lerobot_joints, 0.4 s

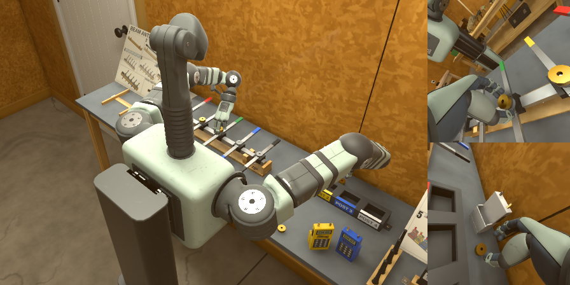R joints 106 17 8 60 -24 -25 -40, 645 -198 64, -6 8 -99, 76 65 1, 35, tips 12 15 104, 20 63 105, 6 63 105, -9 34 55. L joints 101 18 2 46 -61 -92 -113, 498 279 91, 0 0 -100, 93 36 0, 37, tips 13 -15 105, 20 -64 106, 5 -64 105, -9 -34 54. Torso joints 781. Base. Camera -374 -527 1031, 55 53 -65, 69 -73 -2
{"right_j1.pos": 105.5, "right_j2.pos": 16.8, "right_j3.pos": 7.9, "right_j4.pos": 59.9, "right_j5.pos": -24.0, "right_j6.pos": -25.2, "right_j7.pos": -40.4, "right_grip.pos": 44, "right_thumb_x.pos": 12.3, "right_thumb_y.pos": 15.4, "right_thumb_z.pos": 104.0, "right_index_x.pos": 19.8, "right_index_y.pos": 63.4, "right_index_z.pos": 105.1, "right_middle_x.pos": 5.7, "right_middle_y.pos": 63.1, "right_middle_z.pos": 104.6, "right_ring_x.pos": -8.5, "right_ring_y.pos": 34.0, "right_ring_z.pos": 55.5, "left_j1.pos": 101.2, "left_j2.pos": 18.4, "left_j3.pos": 1.8, "left_j4.pos": 46.3, "left_j5.pos": -60.8, "left_j6.pos": -92.4, "left_j7.pos": -113.5, "left_grip.pos": 45, "left_thumb_x.pos": 12.8, "left_thumb_y.pos": -14.6, "left_thumb_z.pos": 104.7, "left_index_x.pos": 19.8, "left_index_y.pos": -63.7, "left_index_z.pos": 105.5, "left_middle_x.pos": 5.3, "left_middle_y.pos": -63.7, "left_middle_z.pos": 105.3, "left_ring_x.pos": -8.7, "left_ring_y.pos": -33.8, "left_ring_z.pos": 54.3, "t1.pos": 781.2, "forward.pos": 0.0, "left.pos": 0.0, "turn_left.pos": 0.0}

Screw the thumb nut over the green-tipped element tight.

{"right_j1.pos": 105.5, "right_j2.pos": 16.8, "right_j3.pos": 7.9, "right_j4.pos": 59.9, "right_j5.pos": -24.0, "right_j6.pos": -25.2, "right_j7.pos": -40.4, "right_grip.pos": 43, "right_thumb_x.pos": 12.4, "right_thumb_y.pos": 15.3, "right_thumb_z.pos": 104.0, "right_index_x.pos": 19.8, "right_index_y.pos": 63.5, "right_index_z.pos": 105.1, "right_middle_x.pos": 5.7, "right_middle_y.pos": 63.5, "right_middle_z.pos": 104.6, "right_ring_x.pos": -8.6, "right_ring_y.pos": 34.0, "right_ring_z.pos": 55.6, "left_j1.pos": 113.3, "left_j2.pos": 24.1, "left_j3.pos": -8.7, "left_j4.pos": 68.3, "left_j5.pos": -53.6, "left_j6.pos": -58.5, "left_j7.pos": -90.9, "left_grip.pos": 45, "left_thumb_x.pos": 12.6, "left_thumb_y.pos": -14.9, "left_thumb_z.pos": 104.8, "left_index_x.pos": 19.8, "left_index_y.pos": -64.2, "left_index_z.pos": 105.5, "left_middle_x.pos": 5.3, "left_middle_y.pos": -63.5, "left_middle_z.pos": 105.4, "left_ring_x.pos": -8.7, "left_ring_y.pos": -34.0, "left_ring_z.pos": 55.1, "t1.pos": 781.3, "forward.pos": 0.0, "left.pos": -0.2, "turn_left.pos": 0.0}
